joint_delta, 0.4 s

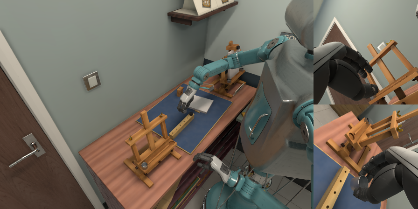R joints 37 50 -52 115 51 -56 -6, 435 -173 988, 15 -7 -99, 55 83 2, 22, tips 15 29 125, 24 66 125, 6 65 125. L joints -15 39 -51 107 -117 -53 134, 328 140 961, 86 -26 -44, -44 9 -89, 26, tips 15 -26 124, 24 -67 125, 6 -67 126. Torso joints 436. Base. Camera 350 635 1696, 23 -74 -64, -97 -25 -6

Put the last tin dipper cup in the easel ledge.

R561396451500548449424486t501508498i499497499m500495499 L500500500500500500500499t501501500i500500500 B500500500
